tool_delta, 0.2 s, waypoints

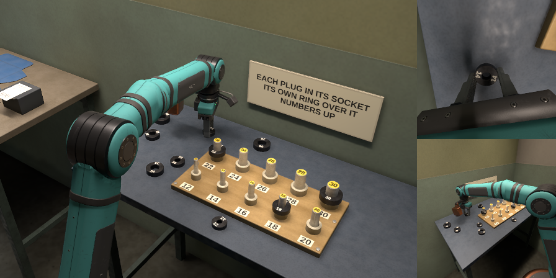R 2 827 1222, 0 100 0, -22 0 -98, 42. Camera 830, 0 58 82, 100 0 0

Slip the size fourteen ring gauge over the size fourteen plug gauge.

R506520463500500499495
